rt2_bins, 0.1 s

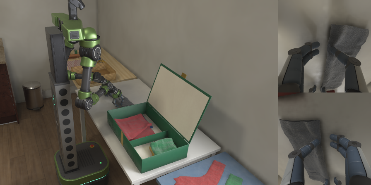R 371 -67 31, 20 2 -98, -98 -5 -20, 27, tips 0 -22 145, 12 21 147, -12 21 147. L 349 159 30, 19 2 -98, 97 13 19, 27, tips 0 22 145, 12 -21 146, -12 -21 147. Base. Camera -389 -1829 1185, 42 77 -47, 89 -46 5

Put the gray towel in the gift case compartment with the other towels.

0 127 128 129 128 130 128 202 128 128 128 128 128 128 128 128 128 126 128 129 129 130 128 202 128 128 128 128 128 128 128 128 128 128 128 128
